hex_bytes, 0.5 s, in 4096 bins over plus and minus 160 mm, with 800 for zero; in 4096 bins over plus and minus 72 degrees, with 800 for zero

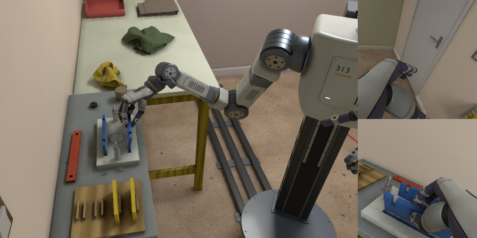R -163 729 842, -19 86 -46, -90 -35 -27, 4, tips 17 40 123, 21 61 125, 3 58 123, -10 40 66, -21 39 60. L 332 453 474, -83 56 -4, -3 2 100, 96, tips 15 12 123, 21 -106 124, 4 -106 125, -13 -107 122, -28 -104 102. Base. Camera 811, 1 64 77, 100 -1 0

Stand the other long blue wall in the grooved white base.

7F47E58437D08147D2FFF800800800800800800800800800800800800800800800800800800800800800000800800800800800800800800800800800800800800800800800800
